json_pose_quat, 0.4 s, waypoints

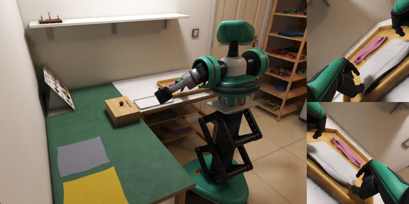R 470 -114 58, 28 0 -96, 95 12 28, 14, tips 15 26 124, 15 68 126, 7 44 74, -10 40 66, -22 39 59. L 475 94 58, 28 0 -96, -95 14 -28, 14, tips 15 -26 124, 15 -67 125, 7 -43 74, -10 -40 66, -21 -39 60. Base. Camera -938 1017 815, 80 -38 -47, -43 -90 0
{"right": {"position": [0.470, -0.114, 0.058], "rotation": [0.106, 0.656, 0.742, 0.094], "gripper": 0.014, "thumb": [0.015, 0.026, 0.124], "index": [0.015, 0.068, 0.126], "middle": [0.007, 0.044, 0.074], "ring": [-0.010, 0.040, 0.066], "little": [-0.022, 0.039, 0.059]}, "left": {"position": [0.475, 0.094, 0.058], "rotation": [0.107, -0.650, 0.746, -0.091], "gripper": 0.014, "thumb": [0.015, -0.026, 0.124], "index": [0.015, -0.067, 0.125], "middle": [0.007, -0.043, 0.074], "ring": [-0.010, -0.040, 0.066], "little": [-0.021, -0.039, 0.060]}, "base": [0.000, 0.000, 0.000]}

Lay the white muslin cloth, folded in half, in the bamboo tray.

{"right": {"position": [0.462, -0.114, 0.095], "rotation": [0.061, 0.660, 0.746, 0.057], "index": [0.015, 0.068, 0.125], "little": [-0.021, 0.039, 0.059]}, "left": {"position": [0.469, 0.093, 0.094], "rotation": [0.063, -0.655, 0.751, -0.052], "middle": [0.006, -0.043, 0.074], "ring": [-0.010, -0.040, 0.065], "little": [-0.021, -0.039, 0.059]}}
